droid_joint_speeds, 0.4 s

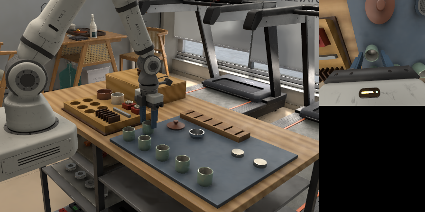R joints 19 29 129 1 22 -18, 442 -126 54, 0 1 -100, -3 -100 -1, 52. Torso joints 504. Base. Camera -321 -987 554, 64 68 -35, 73 -68 2

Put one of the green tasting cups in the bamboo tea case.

[0.00, 0.04, 0.00, 0.00, -0.04, 0.00, 0.53, 0.000, 0.000, 0.000, 0.000]
